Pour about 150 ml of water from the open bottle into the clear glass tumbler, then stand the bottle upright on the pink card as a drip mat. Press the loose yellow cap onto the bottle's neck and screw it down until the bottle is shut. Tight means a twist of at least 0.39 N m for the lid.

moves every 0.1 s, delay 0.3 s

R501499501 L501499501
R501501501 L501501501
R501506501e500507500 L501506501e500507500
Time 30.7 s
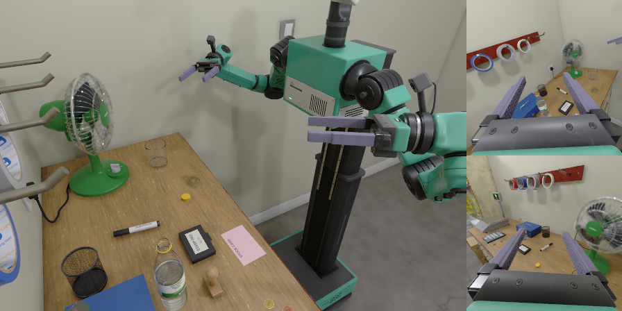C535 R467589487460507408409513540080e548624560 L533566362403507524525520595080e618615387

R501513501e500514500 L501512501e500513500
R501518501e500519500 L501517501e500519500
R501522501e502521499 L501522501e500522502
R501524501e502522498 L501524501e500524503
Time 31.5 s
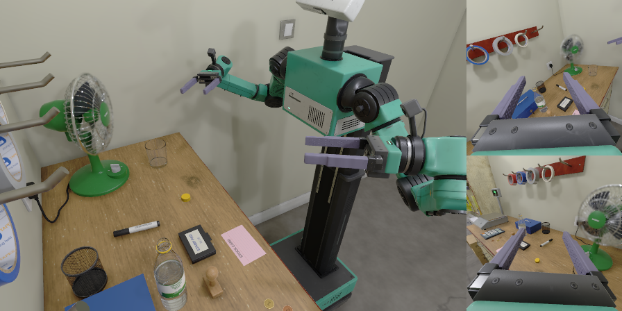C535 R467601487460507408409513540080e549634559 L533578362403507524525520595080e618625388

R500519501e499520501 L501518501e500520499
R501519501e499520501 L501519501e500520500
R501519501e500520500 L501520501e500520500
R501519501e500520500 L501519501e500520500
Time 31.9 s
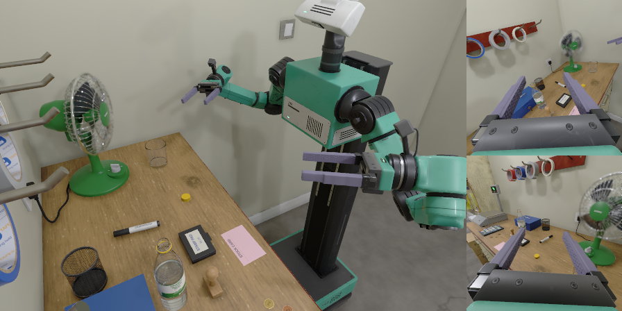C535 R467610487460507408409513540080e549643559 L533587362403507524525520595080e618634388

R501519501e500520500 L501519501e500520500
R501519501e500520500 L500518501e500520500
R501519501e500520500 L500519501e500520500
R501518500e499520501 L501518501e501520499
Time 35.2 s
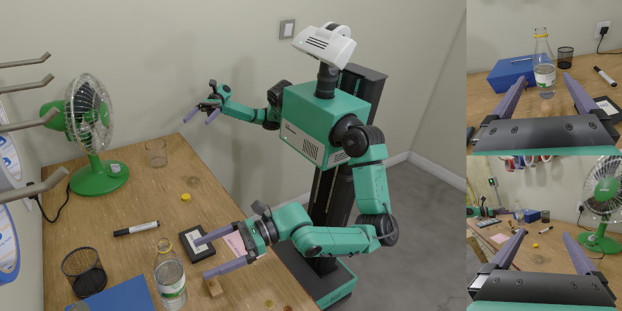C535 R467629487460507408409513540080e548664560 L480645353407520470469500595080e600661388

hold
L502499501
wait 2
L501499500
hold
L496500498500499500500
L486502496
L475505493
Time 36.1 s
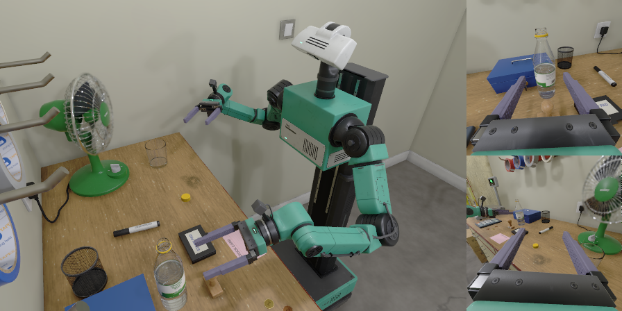C535 R467629487460507408409513540080e548664560 L480645353407520470469500595080e601661388

L467507489
L466507489
L470506490
L476504492
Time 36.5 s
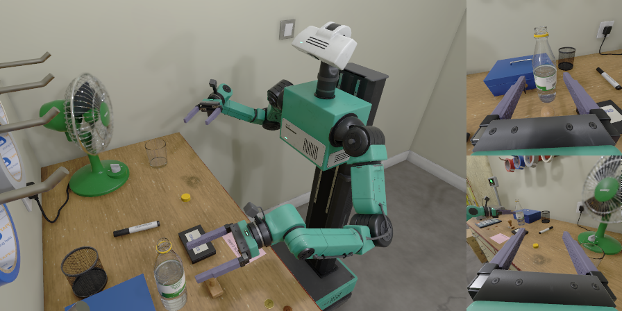C535 R467629487460507409409513540080e548664560 L474646351407521469468500595080e594661388

L481503494
L488502496
L495500498
hold
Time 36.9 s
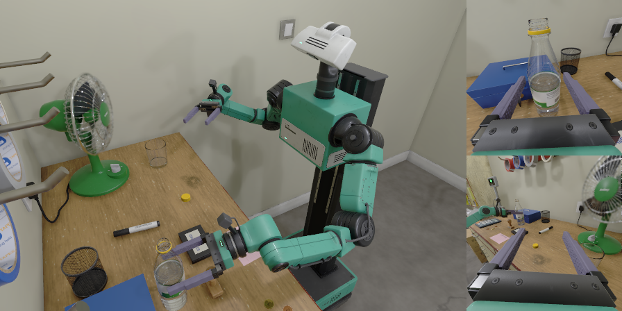C535 R467629487460507409410514540080e548664560 L461649347407521469469500595080e582658387

hold
hold
L502499500500500500494
hold
hold
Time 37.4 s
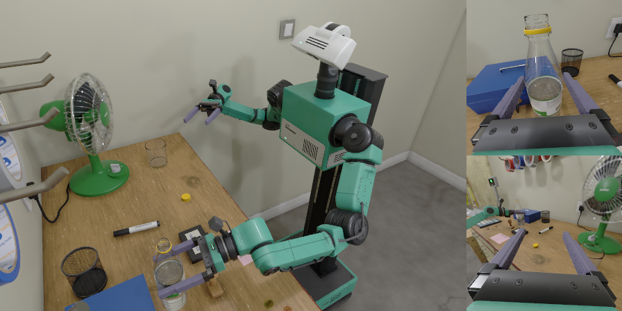C535 R467629487460507408409513540080e548664560 L457650346407520469468500595080e578657388

L501500500500500500494
hold
L501499501500500500494
hold
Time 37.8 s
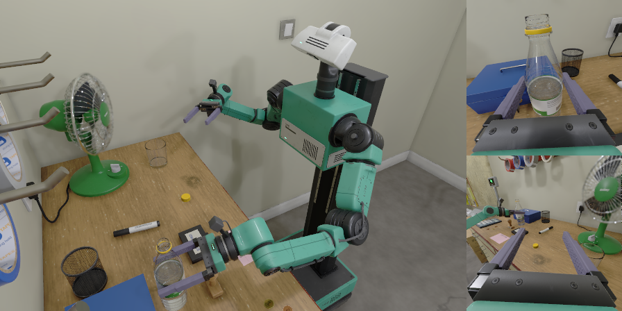C535 R467629487460507408409514540080e548664560 L457650346407521469468500595068e578657388

L501499501500500500494
L501499500
hold
L503495501500500500494
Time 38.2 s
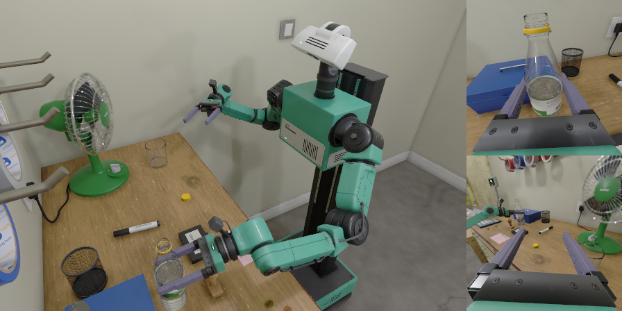C535 R467629487460507408409514540080e548664560 L457650346407521469468500595062e578657388

L506487502
L508478508499501500504
L509473517498502500500
L504474530495504500500
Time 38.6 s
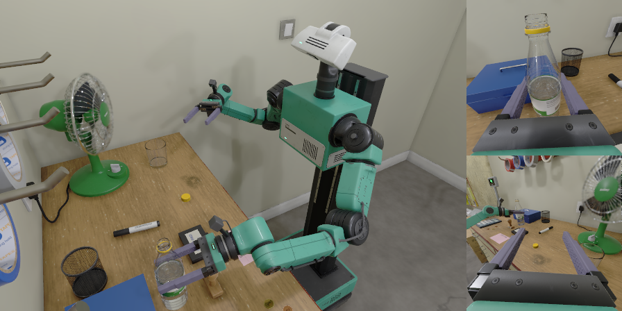C535 R467629487460507408409514540080e548664560 L457650346407521469468500595059e579657388

L494480543493507500504
L486488551492509499500
L483494552491509499500
L482498553491510499500
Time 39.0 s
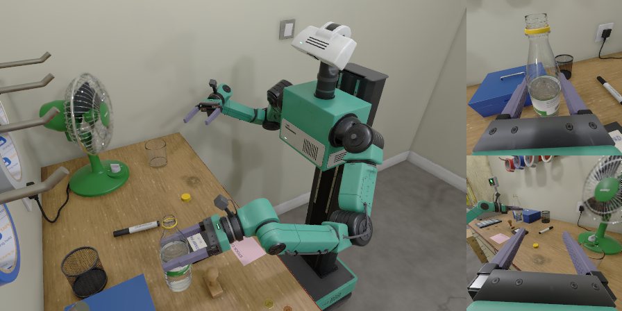C535 R467629487460507408409513540080e548664560 L459640355406520472473505596058e581657387

L483500553491510499500
L483499552491510499500
L483499552491509499500
L483500552491509498500
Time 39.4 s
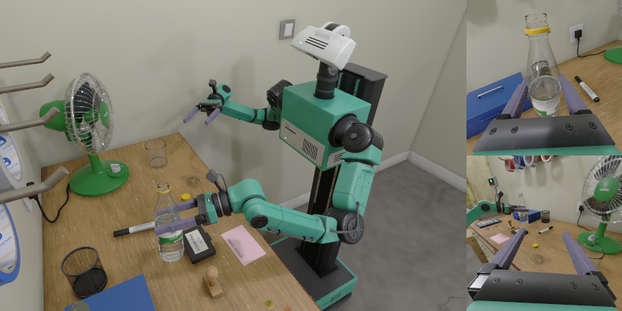C535 R467629487460507408409514540080e548664560 L452639378403519483486518597057e576658389

L483500553491509498500
L483500552491510499500
L483500552492510499500
L483500551492509498500
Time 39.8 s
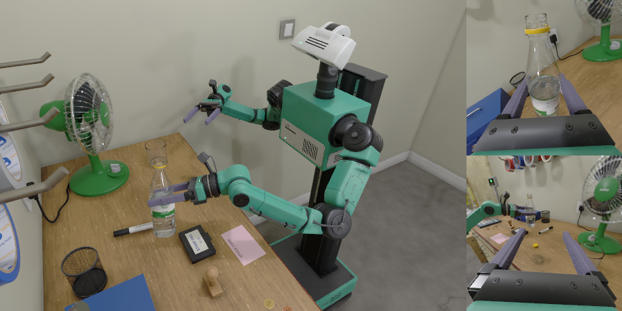C535 R467629487460507409410514540080e548664560 L444639400402520493500532595057e569658394

L483500551491509498500
L484500551491509499500
L484500551491509499500
L484500551490510499500
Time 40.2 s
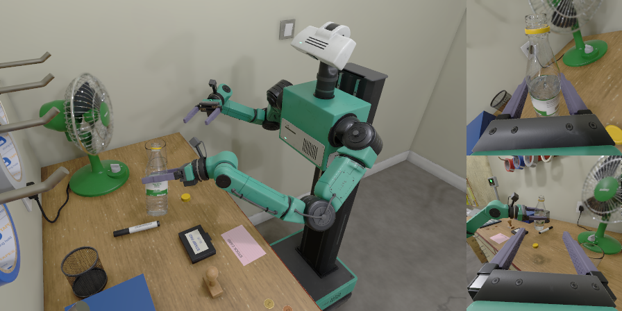C535 R467629487460507409410514540080e548664560 L435640423402522504513543589057e559656400

L483500551490510499500
L483502548489509499500
L483504543486508500500
L485506533483506500500
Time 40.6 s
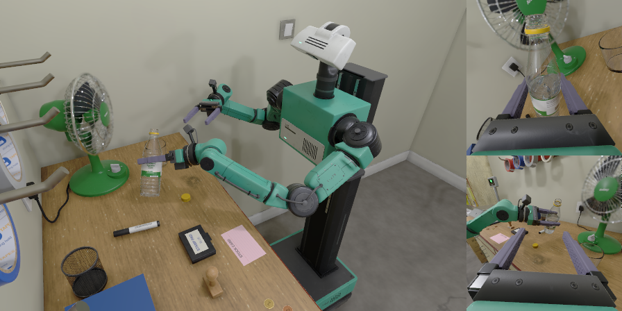C535 R467629487460507409410514540080e548664560 L428641446404524515526555579057e549650407

L487507522482504501500
L489508512482503503500e489478511
L491509503483502503500e492479506
L493508496484501503500e493483505
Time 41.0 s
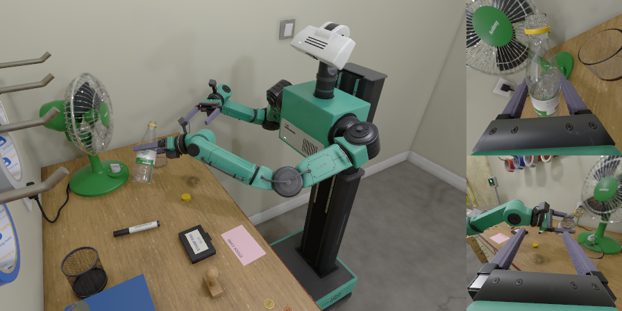C535 R466629487460507409410514540080e548664560 L420643463406528519534571562057e540641417

L495507494485500503500e495485504
L497506494487500503500e496489504
L498504495491500502500
L500502497494500501500
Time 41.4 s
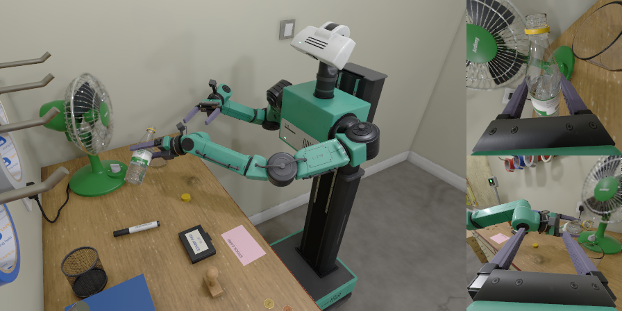C535 R467629487460507408410514540080e548664560 L415648465405528515531585542057e537633421

hold
hold
hold
hold
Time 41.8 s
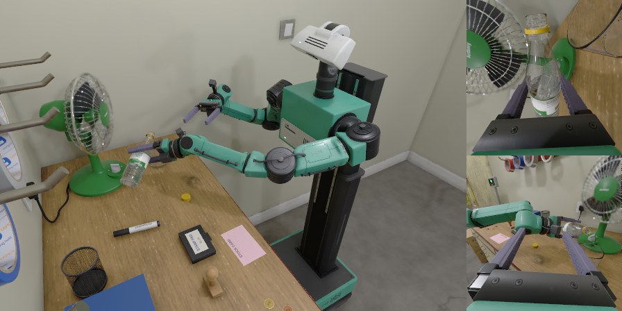C535 R467629487460507408409514540080e548664560 L413650463404527512529591531057e536631422

hold
L503497499
hold
L503498499
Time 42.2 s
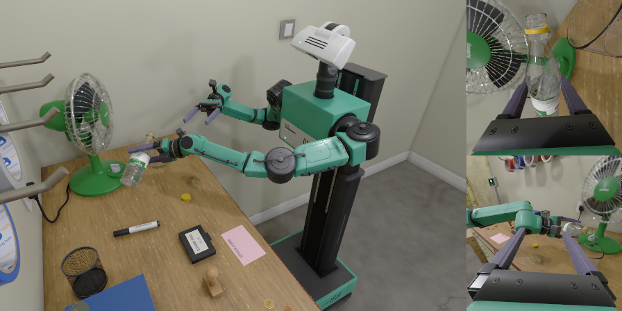C535 R467629487460507408409514540080e548664560 L414650463404527511529591531057e536631422

hold
hold
L502502499496500501500
L501505498492500502500
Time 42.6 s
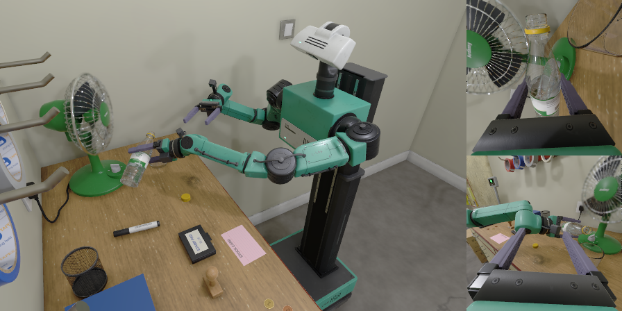C535 R467629487460507408409514540080e548664560 L414650463404527511529590531057e536631422

L501505498491500503500
L502502498491500502500e498494502
L502500499491500502500e497487502
L502497498491500502500e496485503
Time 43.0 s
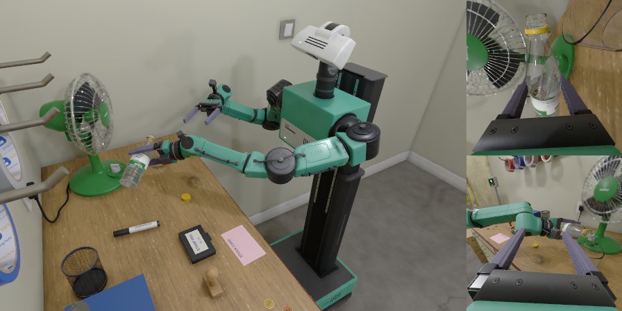C535 R467629487460507408409514540080e548664560 L413652463404526510527593524057e536631422

L502494498491500502500e497487503
L502492498492500502500e497488503
L502492498494500502500e498491502
L502494499496500501500
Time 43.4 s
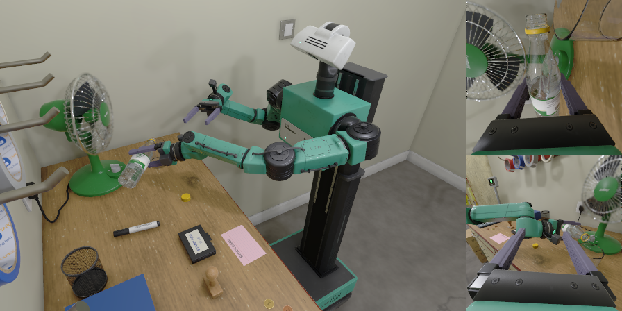C535 R467629487460507408409514540080e548664560 L413652462403524507524596512057e535627423

L502495499496500501500
L503495499497500501500
L503495500497500501500
L502496499497500501500
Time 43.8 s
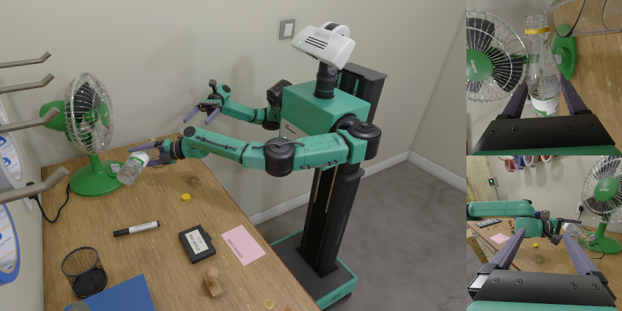C535 R467629487460507408409514540080e548664560 L413650462403522505522597505057e534623423

L502496500497500501500e499496503
L502496500497500501500e498494505
L502496500
L502495500498500500500
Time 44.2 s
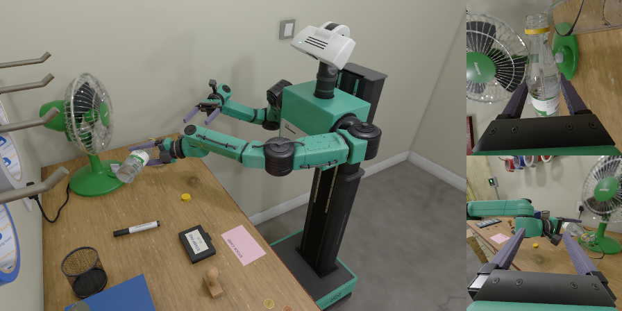C535 R467629487460507408409514540080e548664560 L413649462402521504521598500057e534623423

L503496500497500500500
L503496500497500501500
L502496499498500501500
L502496499498500501500
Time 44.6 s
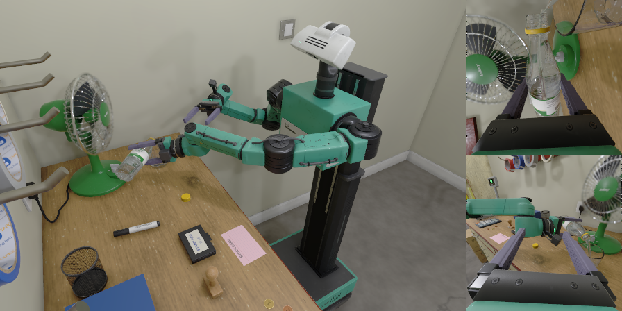C535 R467629487460507408409514540080e548664560 L413648462402521503521598497057e534621424

L502496500498500501500
L502496500498500501500
L503496500498500501500
L503497500498500500500
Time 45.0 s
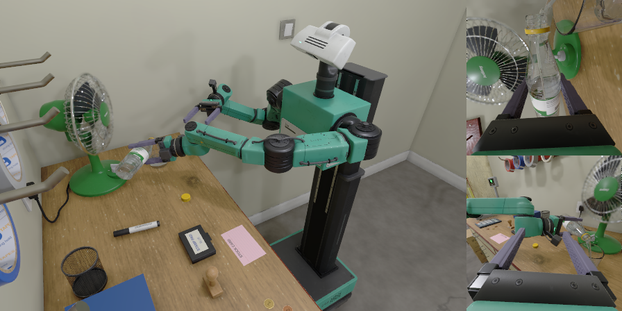C535 R467629487460507408409514540080e548664560 L413647462402520503520598494057e534620424

L502497499498500500500
L502497500498500501500
L502497500
hold
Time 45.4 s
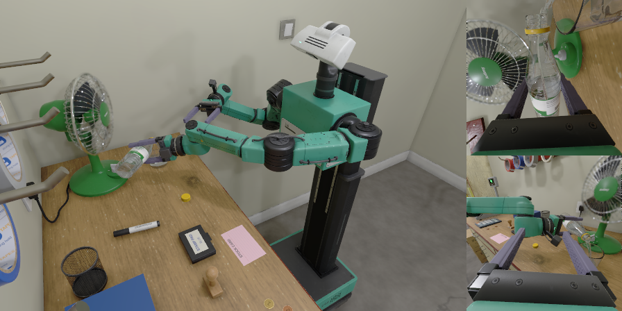C535 R467629487460507408409514540080e548664560 L413646462402520502519598491057e534619424

hold
hold
hold
hold
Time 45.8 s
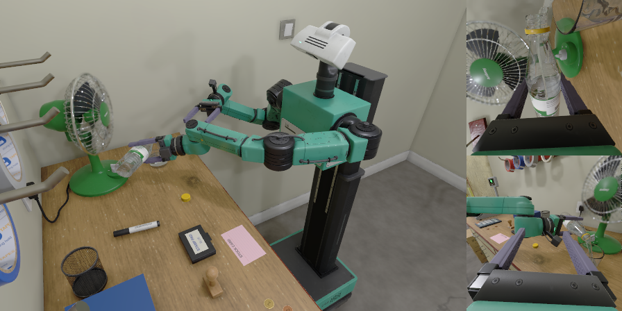C535 R467629487460507408409514540080e548664560 L413646462402519502519598490057e534619424

hold
hold
hold
hold
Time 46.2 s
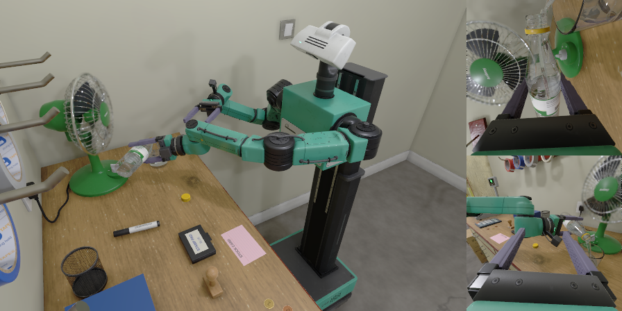C535 R467629487460507408409514540080e548664560 L413646462402519502519598490057e534619424

hold
hold
hold
hold
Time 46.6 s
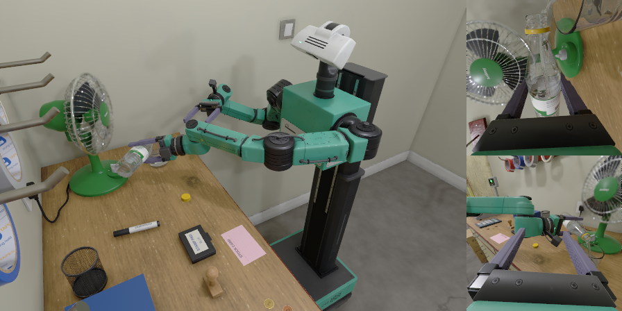C535 R467629487460507408409514540080e548664560 L413646462402519502519598490057e534619424

L502499499501500500500
L502503500505500499500
L502507500510500498500
L503508500513500497500
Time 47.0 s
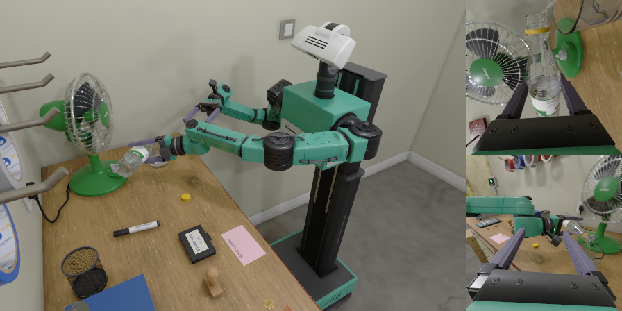C535 R467629487460507408409514540080e548664560 L413646462402519502519598490057e534619424

L503507500515500496500
L504505502517500496500
L505502502517500497500
L506498503516500497500
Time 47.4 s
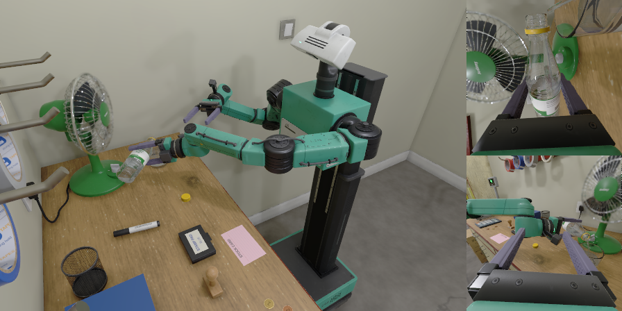C535 R467629487460507408409514540080e548664560 L413649462403522505523597506057e534621423

L507494504516500496500
L508491505516500496500
L509488505516500497500
L510487503516500497500
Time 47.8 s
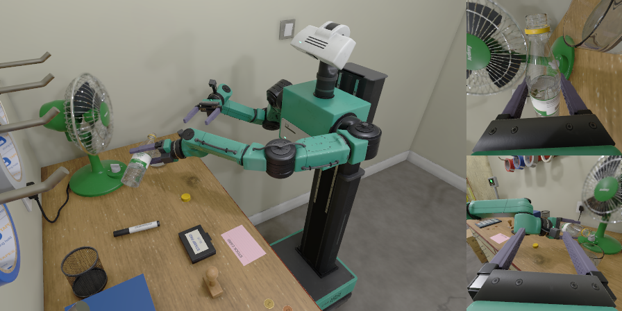C535 R467629487460507408409514540080e548664560 L415650463404527511529591530057e535623421

L513487500517501496500
L518487494517501496500
L524488489516502496500
L532489481515502496500e519504461
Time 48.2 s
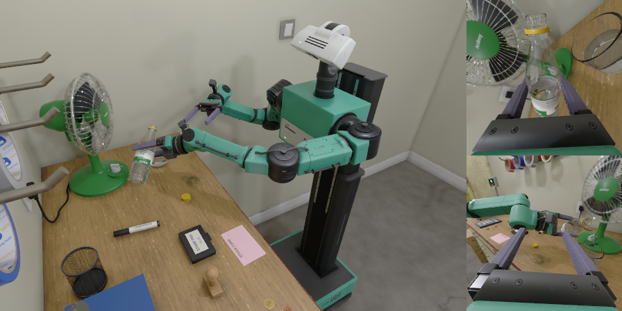C535 R467629487460507408409514540080e548664560 L418646465406529518534579552057e536624416

L538491474515503496500e526505456
L541494468513503496500e533505455
L542495465511504497500e537503458
L543496465510504497500
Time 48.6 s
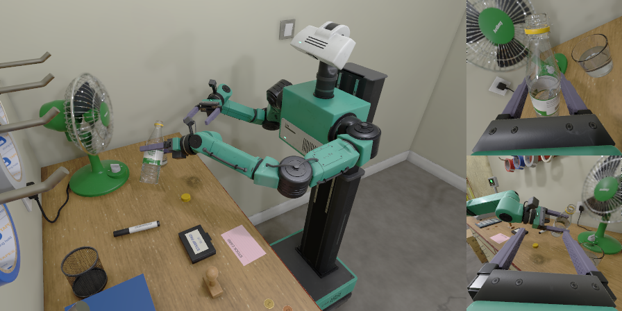C535 R467629487460507408409514540080e548664560 L429642459409530527540561568057e541626402

L543497465510504496500
L542497465510504497500
R501500499 L542496464510503497500
R501504492503500499500 L542496464510503497500
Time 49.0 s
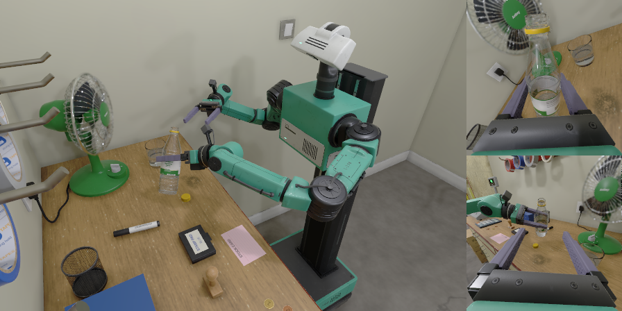C535 R467629487460507408409514540080e548665560 L447640444412530537547546575057e557627384

R500509484507500498500 L542497464510504497500
R499515477511500498500 L541497464510504497500
R499519472513500497500 L541496464510503497500
R499522468515500496500 L542497465510503497500
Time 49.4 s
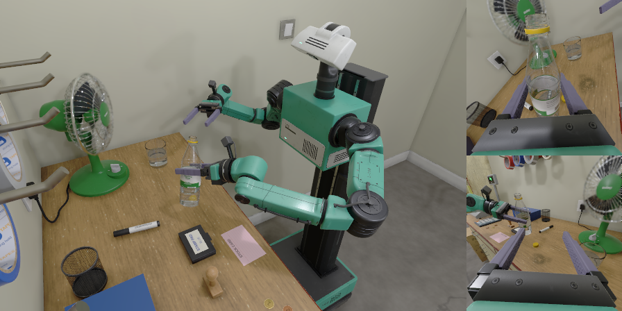C535 R467630484461510409409513540080e547664560 L465639428416529545553531579057e578630373

R499524465517500496500 L542498465510504497500
R499524463517500496500 L541501464510504497500
R499523463517500496500 L538504466509503497500
R499519473514500496500 L527506477506502499500
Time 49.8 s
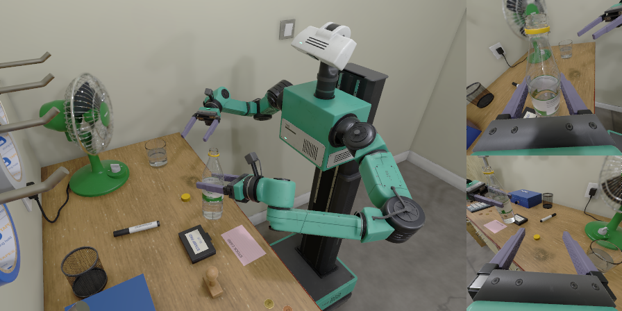C535 R465639471462531413410509542080e537656567 L482638413419526553558515580057e599634372

R498514485510501497500e471469492 L517508487504501500500
R498511489507501498500e480504482 L512510492503501499500
R499510488507501498500e482521476 L510510494502501499500
R499511484508500498500 L508511494
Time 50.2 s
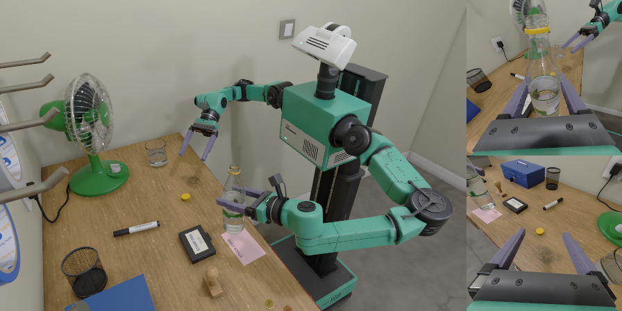C535 R464649457465552422410505544080e515633570 L496640400422522559561504579057e614629373

R499514479510500497500 L506515496501500499500
R500514478511500497500 L504516498
R501511482509500498500 L502514500
R501506489506500499500 L501509501
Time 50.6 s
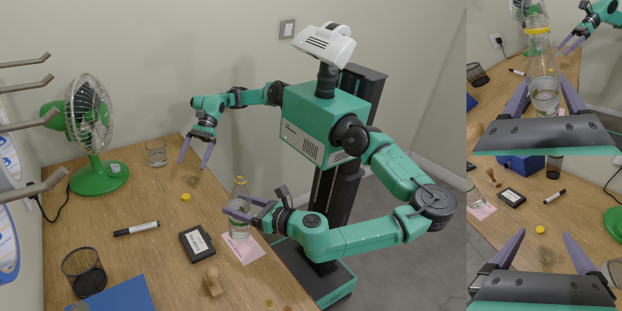C535 R463654451466562429411503545080e507638560 L499645397423521561562501578057e617626374

R501502497
hold
R501499502 L502498502
R501499501500500500500
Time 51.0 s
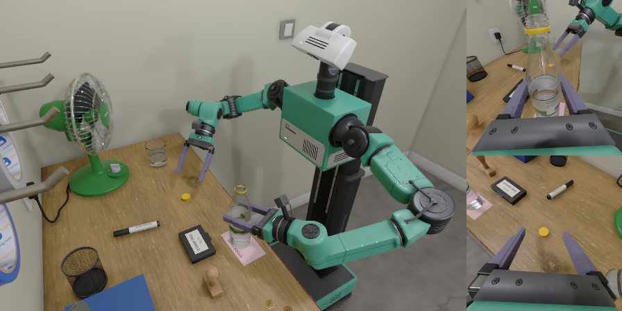C535 R463659444468571437411500545080e500643547 L499650396423521561562500578057e617628374

hold
hold
hold
hold
